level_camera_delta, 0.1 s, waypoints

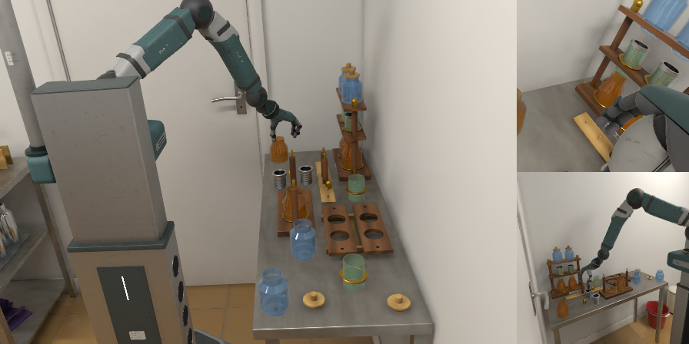R 40 670 1685, -6 97 24, 93 -3 37, 64, tips 15 7 124, 24 86 125, 6 86 125. Base. Camera 847, -4 43 90, 100 9 0

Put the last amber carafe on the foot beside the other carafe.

R489521586486468492501t500499500i500500500m500500500 B500500500
